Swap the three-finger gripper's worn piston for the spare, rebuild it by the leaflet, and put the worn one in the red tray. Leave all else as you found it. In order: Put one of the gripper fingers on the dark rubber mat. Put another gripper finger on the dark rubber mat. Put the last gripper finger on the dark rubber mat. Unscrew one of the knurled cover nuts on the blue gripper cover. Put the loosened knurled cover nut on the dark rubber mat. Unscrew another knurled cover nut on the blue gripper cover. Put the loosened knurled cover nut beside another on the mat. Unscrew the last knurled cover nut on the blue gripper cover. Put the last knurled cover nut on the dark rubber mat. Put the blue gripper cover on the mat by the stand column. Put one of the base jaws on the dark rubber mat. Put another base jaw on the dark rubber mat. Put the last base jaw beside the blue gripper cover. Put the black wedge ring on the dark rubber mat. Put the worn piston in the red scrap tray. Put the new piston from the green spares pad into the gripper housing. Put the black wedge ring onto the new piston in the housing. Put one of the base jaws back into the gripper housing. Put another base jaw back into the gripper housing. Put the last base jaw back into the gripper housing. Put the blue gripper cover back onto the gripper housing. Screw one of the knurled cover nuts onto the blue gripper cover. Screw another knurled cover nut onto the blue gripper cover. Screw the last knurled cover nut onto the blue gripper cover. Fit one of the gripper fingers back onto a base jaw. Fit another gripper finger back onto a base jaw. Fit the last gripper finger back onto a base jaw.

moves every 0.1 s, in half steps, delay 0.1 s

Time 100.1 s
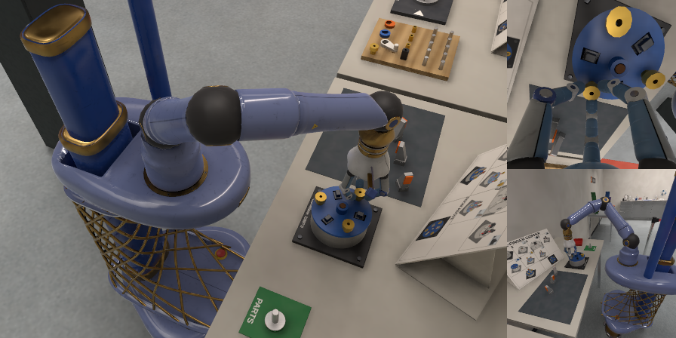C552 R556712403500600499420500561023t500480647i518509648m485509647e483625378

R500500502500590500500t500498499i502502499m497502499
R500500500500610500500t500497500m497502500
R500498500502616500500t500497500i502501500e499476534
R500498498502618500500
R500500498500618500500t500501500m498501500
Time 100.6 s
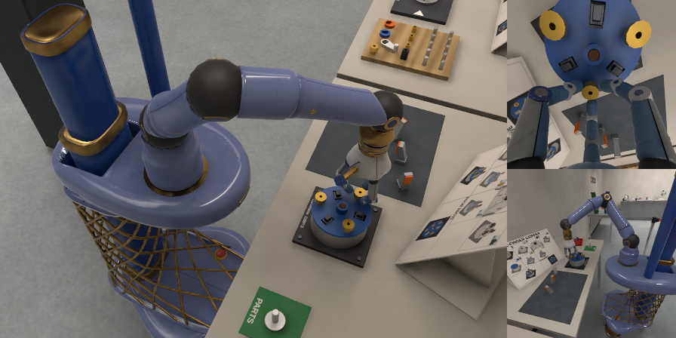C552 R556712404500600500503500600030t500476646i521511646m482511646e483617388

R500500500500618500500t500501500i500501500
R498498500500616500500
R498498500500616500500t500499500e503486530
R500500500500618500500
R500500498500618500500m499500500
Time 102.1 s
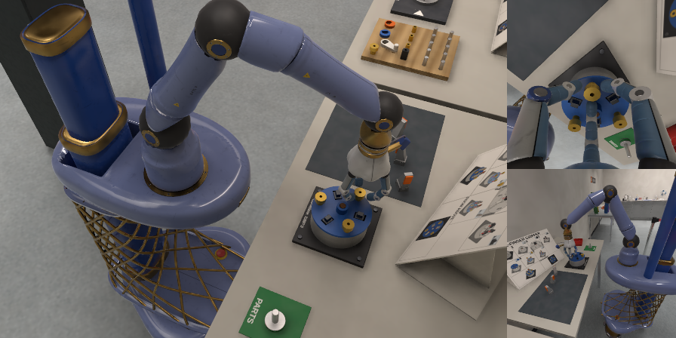C552 R556712404501600501487501401032t500476646i521512646m479512646e486609411

R500500500500616500500
R498498500500616500500e502498514
R500498498500616500500
R500500500500586500500
R500500500498538500500
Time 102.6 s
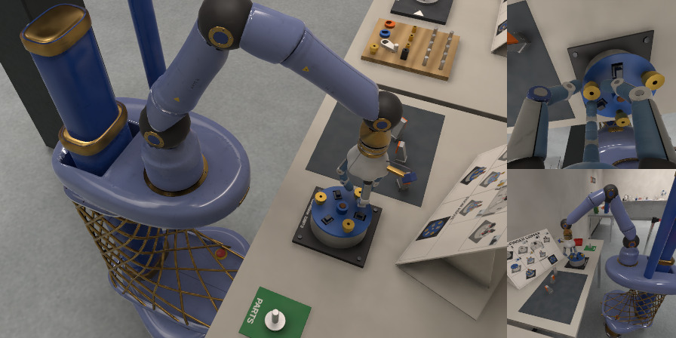C552 R556712404500600500403500475032t500476646i521512646m479512646e487608417

hold
R500500500500500500500
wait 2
Rt500504500i496498500m503498500
R500498500500496500500
Rt500504500i496498500m503498500
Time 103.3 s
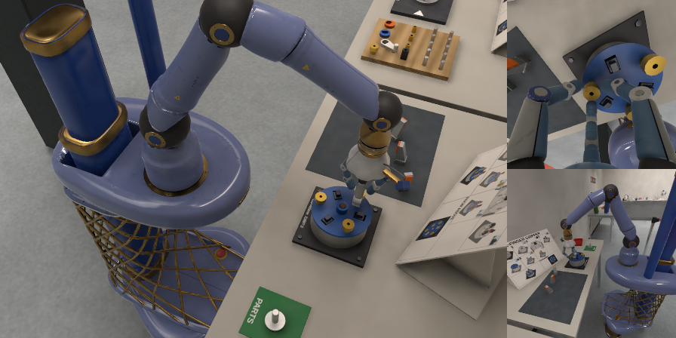C552 R556712404500600500401500484031t500476646i520512646m480512646e487608417

R500500500500496500500t500504500i496498500m503498500
R500500500500486500500t500504500i500499500m503498500
R500500500500472500500t500499500m503498500
R500500500500444500500i501500500m504498501
R500500500500410500500t500504498i494497497m504498498
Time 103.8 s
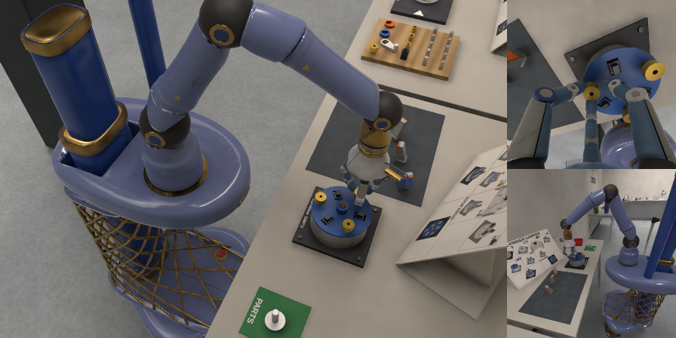C552 R556712404500600500406500466023t500480647i518510647m484509647e487608416

R500500500500390500500t500510497i488493495m510495495
R500500498500384500500t500514494i483490490m516493490
R500498498500382500500i483489491m516493491e495504474
R500498500500384502500
R500498500500384502500
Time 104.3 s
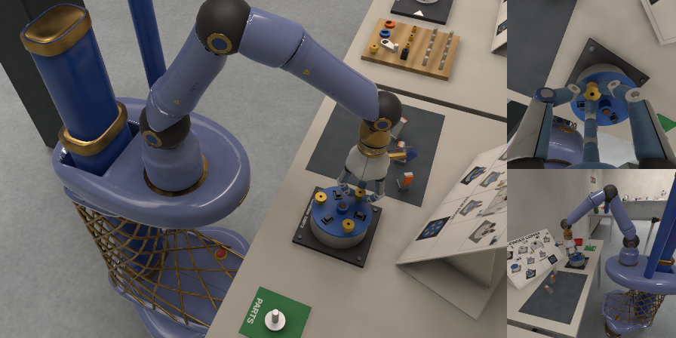C552 R556712404500600500472500404019t500483646i515510646m484507646e486609412

R502498500500382500500
R502498500502382500500m517495491
R502498500502382502500e497506470
R502498502500384500500
R502498502500384500500
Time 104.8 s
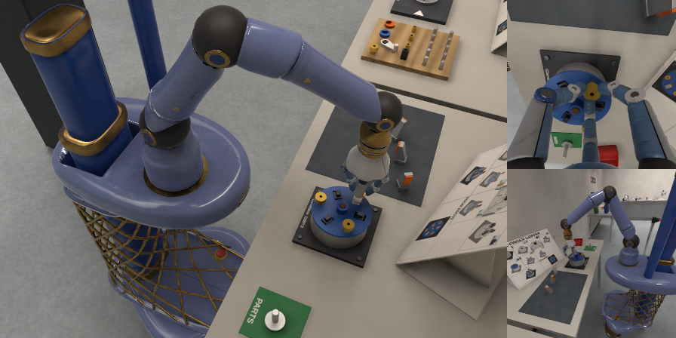C552 R556712403500600500580500440019t500483646i515510646m484506646e484610404

R502498502500382500500
R502498502500382500500e495512466
R500498504500382500500
R502498504500384500500
R502498504500382502500i485489491m518496492
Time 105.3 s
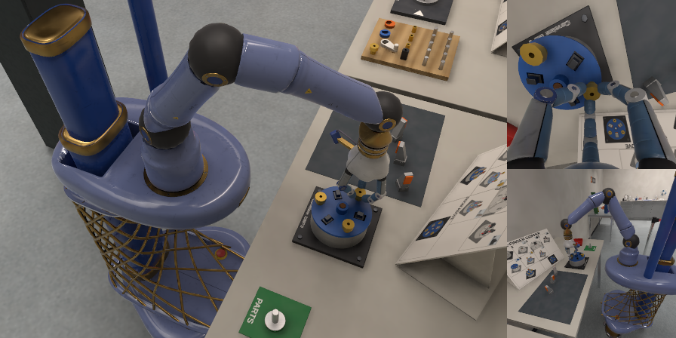C552 R556712403500600500594500535019t500483646i515510646m484506646e483612398

R500498504500384502500
R500498504500382500500e497520460
R500498504500382500500
R500498504500382500500
R500498504500382500500
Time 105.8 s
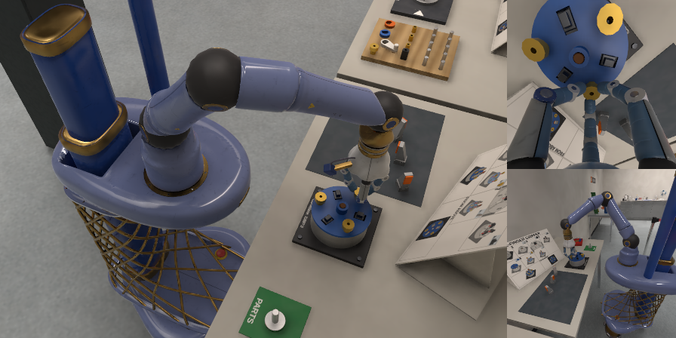C552 R556712403500600499510501599019t500483646i515509646m484506646e483617388

R498498504500382500500t500512494m516497492
R500498504500384500500e501534456
R500498504500414500500
R500498502500462500500
R498498502500490500500
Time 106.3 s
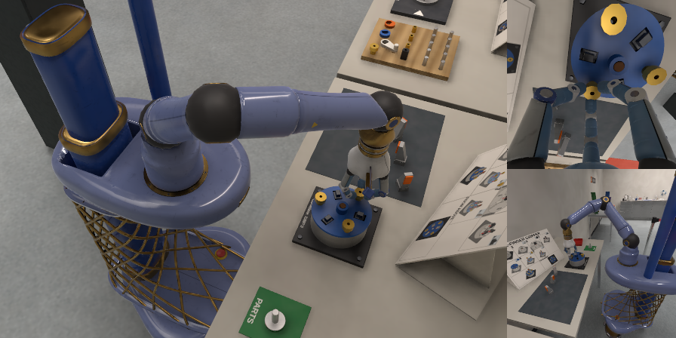C552 R556712403500600500419500558019t500483645i517509646m486507646e483625377

Ri482491491
Rt500511495i483492491m514496493
Rt500505498i492496496m507498497
R500498502500504500500t500499500i500499500m500501500
R500498502500514500500i501500500m499501500
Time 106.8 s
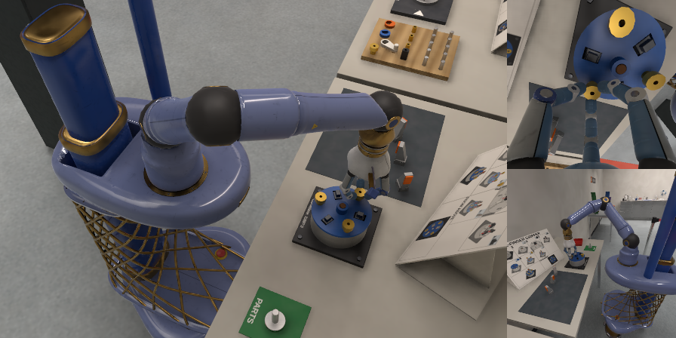C552 R556712403500600500418501557020t500482646i517509647m485507646e483625377

R498498502502528500500t500499500i501501500m499501500
R498498500502556500500t500498500i501501500m498501500
R500500500500592500500t500497500i502502500m497502500
R500500500500612502500t500498499
R498500500500616500500m498501500
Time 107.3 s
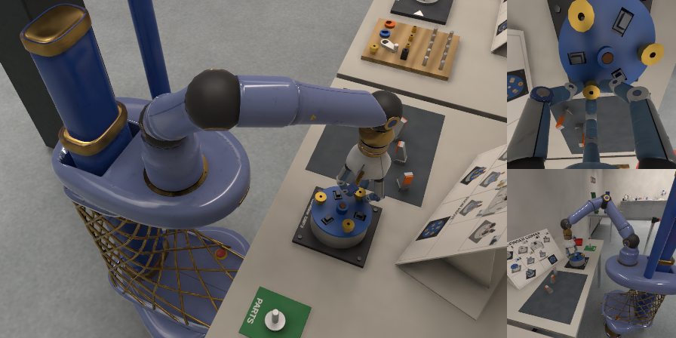C552 R556711404500600500470500595027t500478646i520510647m482510646e483620384

R500498498500618500500m498501500e499478536
R500498500500618500500m498501500
R500500500500616500500t500500501
R500500500500618500500t500499501i500501500m499501500
R500498500500616500500
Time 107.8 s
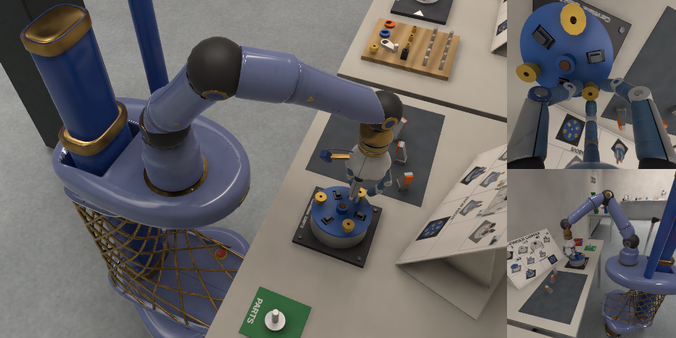C552 R556712404500600500573500569030t500477646i521511647m480511646e483614395

R500498500500616500500m499501500e503488528
R498500500500616500500
R498500498500616500500t500499500
R500498500500618500500
R500498500500616498500
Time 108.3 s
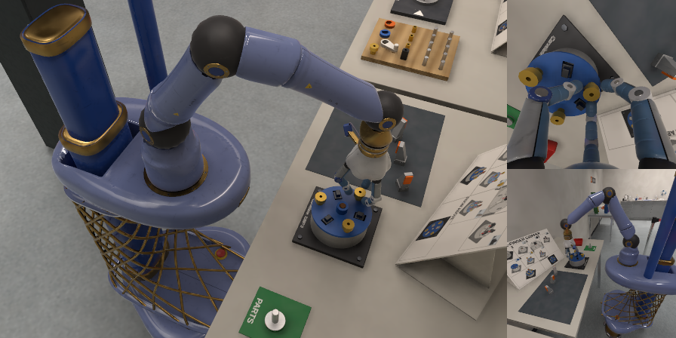C552 R556711404499600500597500475032t500476646i521512647m479512646e484611402

R500500498500616498500
R500500500500618500500
R500500500500618500500e504496518
R500498500500618500500
R498498500500616500500
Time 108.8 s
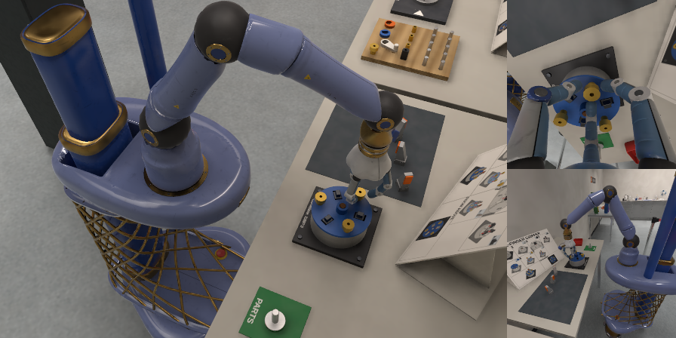C552 R556711404500600500520500402032t500476646i521512647m479512646e485609409

R500500500500616500500
R500500500500616500500
R500500498498618500500
R500500500498618500500
R500500500500618500500e502498514
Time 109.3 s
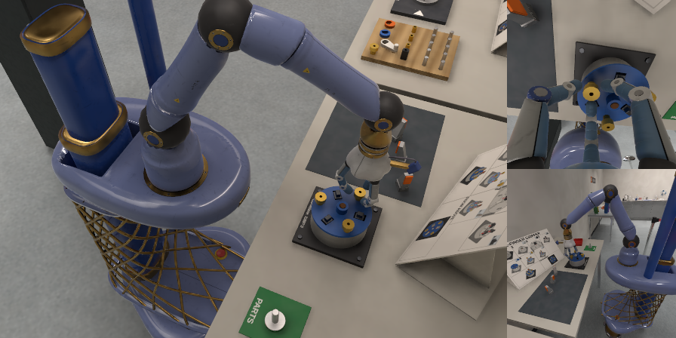C552 R556711404500600500415500448032t500476646i521512647m479512646e487608416

R498498500500586500500
R498498500500538500500
R500500500
R500500500498500500500
R500500500
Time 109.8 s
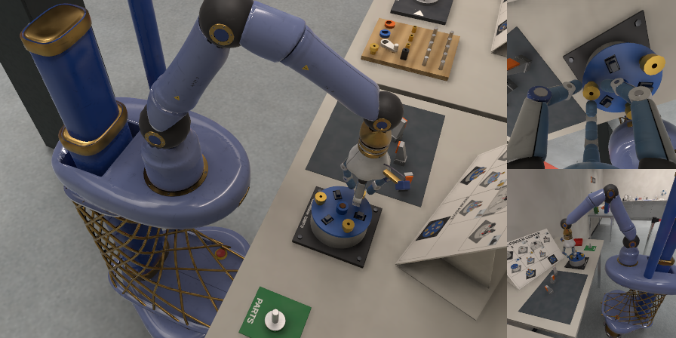C552 R556711404500600500401500484032t500476646i521512647m479512646e487608417

hold
Ri499499499
Rt500504500i495497499m504498500
R500500500500496500500
Rt500504500i496498500
R500498500500496500500t500504500i496498500m504498500
